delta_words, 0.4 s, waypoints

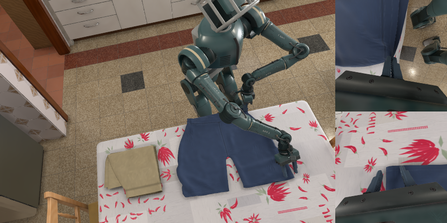R 488 1374 416, 23 74 -63, -94 0 -34, 49. L 318 1376 821, 0 95 -31, -3 31 95, 3. Base. Camera 1404, -9 85 51, 99 11 0

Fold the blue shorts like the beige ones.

R down 6 L right 0 open 2 B500500500
